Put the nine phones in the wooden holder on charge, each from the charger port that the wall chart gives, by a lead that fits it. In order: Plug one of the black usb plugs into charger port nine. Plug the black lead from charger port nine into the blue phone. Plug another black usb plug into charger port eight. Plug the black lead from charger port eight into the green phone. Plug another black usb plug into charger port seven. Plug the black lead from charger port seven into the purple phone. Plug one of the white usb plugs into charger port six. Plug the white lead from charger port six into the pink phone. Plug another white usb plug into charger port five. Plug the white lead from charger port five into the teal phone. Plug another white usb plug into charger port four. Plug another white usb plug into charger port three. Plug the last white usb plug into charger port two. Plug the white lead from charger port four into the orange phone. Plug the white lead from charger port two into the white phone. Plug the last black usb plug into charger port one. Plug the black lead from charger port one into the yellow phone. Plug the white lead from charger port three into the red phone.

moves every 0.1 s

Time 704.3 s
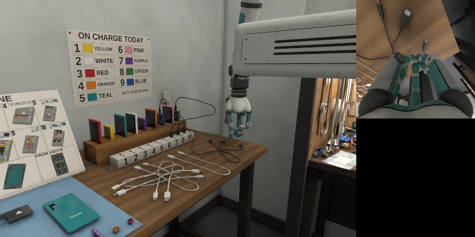C514 R558571483500600500573500431008t500488646i512496648m508510646r493509647l475492656e563414443

Rt500513494i490503494m493491494r507491493l493498501
Rt500520488i487505492m492489492r508489492l499500500
Rt500519489i487504492m492489492r508489492l502501500
Rt500515490i487503492m492489491r509491492
Rr509491492l502501500
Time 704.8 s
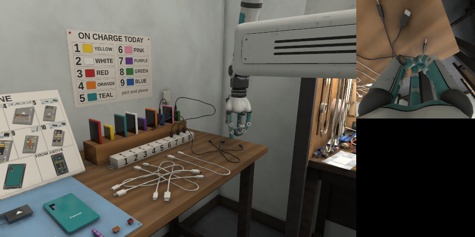C514 R558571483500600500573500431000t500495644i510498647m505508645r494505645l477492656e563414443

Ri487503492l503501499
Rl504501499
Rl499500500
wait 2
Ri506496501r510490491l494498502
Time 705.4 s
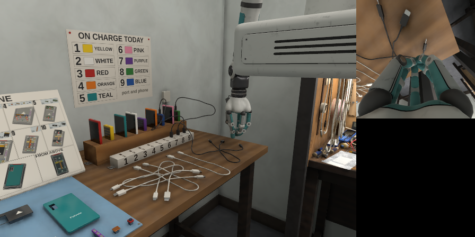C514 R558571483500600500573500431000t500495644i510499647m505508645r494505645l482494655e563414443

Rl497499501
Rl501500500
Ri506497500m492489491l505502498
Ri506498500l505501499
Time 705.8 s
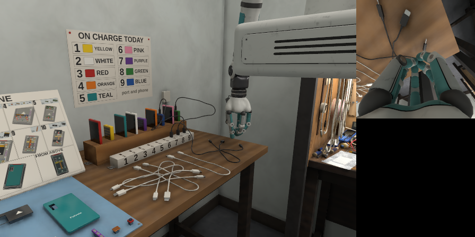C514 R558571483500600500573500431000t500496643i516495647m506507644r494505645l481494655e563414443

Ri506498500l504501499
Ri506498500l505501498
Ri506498499l503501499
Ri506498499l500500499
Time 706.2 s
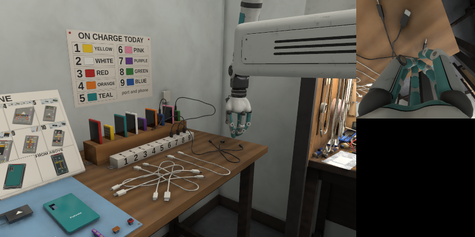C514 R558571483500600500573500431000t500496643i523492647m506506644r494505645l486495653e563414443

Ri506498499l502501499
Ri507498499l503501498
Ri508497500l506502497
Ri509497501
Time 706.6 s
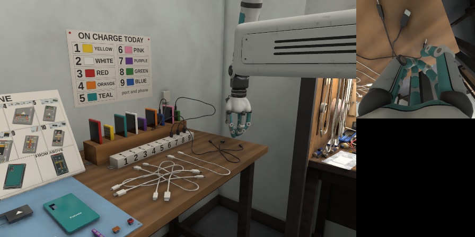C514 R558571483500600500573500431000t500496643i530490646m506506644r494505645l487495652e563414443

Ri510497501l507503496
Ri510497501l507503496
Ri510497500l507503496
Ri510497500l508504495
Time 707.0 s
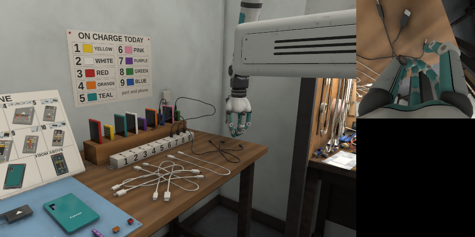C514 R558571483500600500573500431000t500496643i541487647m506506644r494505645l488495651e563414443

R501498499500499500500t500503496i528491502m496496491r505496491l491498502
R502487499501494500500t500477502i565479485m504506487r496508486l443482503
R504476498502488500500t500462500i563479481m505508489r495510488l400468479
R511476495501485500500t500468497l410471475
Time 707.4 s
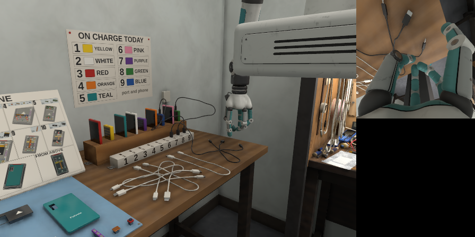C514 R559566483500600501578501438014t500479644i595469641m508509633r493508633l444481656e564410440

R518486493499486500500t500487491
R516502495499489500500t500503490
R509515498499491500500t500509493
R504514498t500510496r500499500
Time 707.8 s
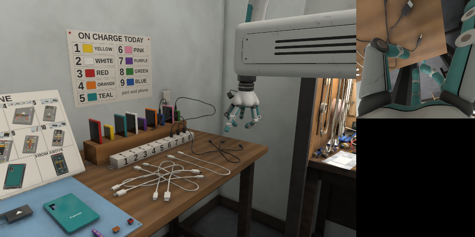C514 R564566481499600500588501453030t500468634i612463629m511514632r489515632l388463630e568409440

Rt500509498r500499500
Rt500507499
Rt500506500
R500499499t500505500
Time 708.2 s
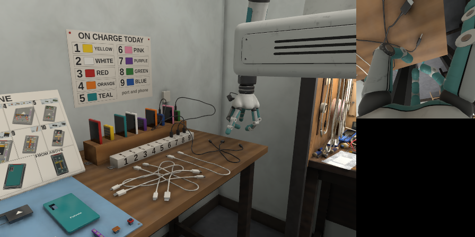C514 R565567481500600500589500454023t500478632i612463629m511514632r489514632l387463629e568410441

Rt500501499m499499499r501499499
Rt500506496i497501503m496495496r504495496l502501502
Rt500502500i501500500m499500500r500500501l499500500
Rt500503499i498501502m498498499r501498499l501501502
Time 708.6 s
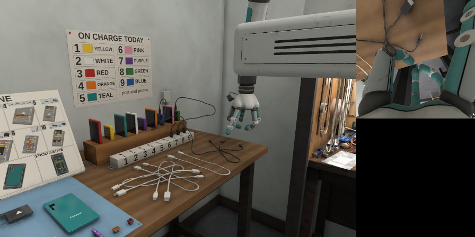C514 R565567481500600500589500454015t500483630i611463630m509512630r491512630l388464630e568410441

Rt500499502i501500499m502503502r498503502l499500500
R500501499t500499502
R500509499500499500500
R501519499
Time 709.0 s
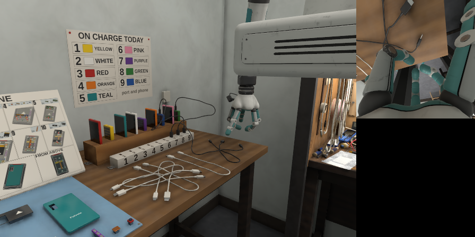C514 R564569481500600500589500454019t500482633i612463629m510514632r490514632l387464630e568412442

R501525499
R501525500
R500525499
R500524499
